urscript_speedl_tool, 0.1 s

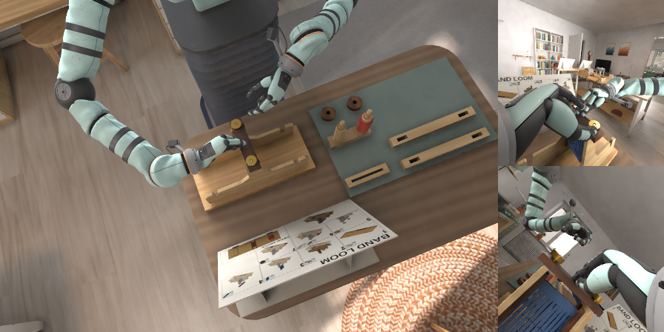R -118 890 342, 67 69 25, 65 -72 25, 0, tips 10 43 101, 18 43 106, 4 48 109. L -82 827 425, -82 55 -16, -7 19 98, 25, tips 13 -14 104, 13 -65 105, 5 -37 63. Base. Camera 1117, -10 95 30, 99 10 0

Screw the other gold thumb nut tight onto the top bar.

speedl(in_tool([0.000, 0.000, 0.000, 0.00, 0.00, 0.00]), a=5) # right
rq_move(255) # right
set_thumb([0.000, 0.000, 0.000]) # right
set_index([0.000, 0.000, 0.000]) # right
set_middle([0.000, 0.000, 0.000]) # right
speedl(in_tool([-0.048, -0.013, 0.061, 0.51, 0.48, -0.80]), a=5) # left
rq_move(175) # left
set_thumb([0.000, 0.000, 0.000]) # left
set_index([0.000, 0.000, 0.000]) # left
set_middle([0.000, 0.000, 0.000]) # left
set_base([0.000, 0.000, 0.00])
